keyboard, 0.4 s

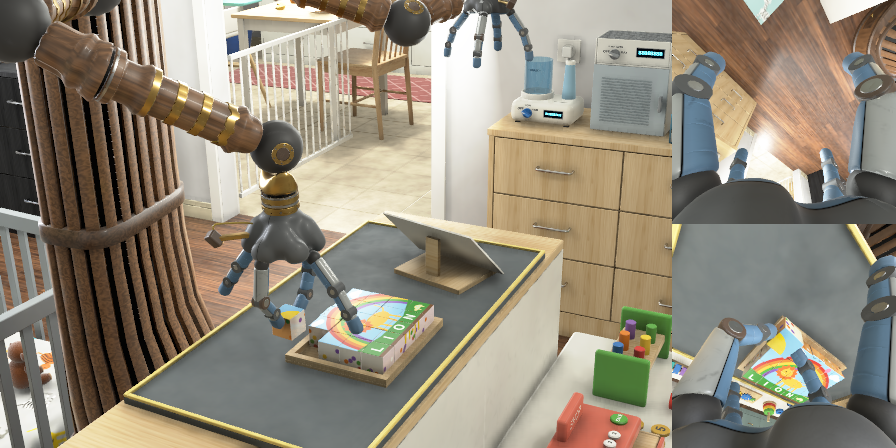R -104 695 1360, 1 100 2, 56 -2 83, 36, tips 0 -28 179, 134 0 167, 0 28 179, -131 0 168. L 384 511 2455, 0 100 0, -39 0 -92, 195, tips 0 110 179, 110 0 179, 0 -110 179, -110 0 179. Base. Camera 801, -1 37 93, 100 4 0

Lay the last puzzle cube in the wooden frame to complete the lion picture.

R> d6 r7 w3 i6 e34 l5 x15 index 4 0 -3
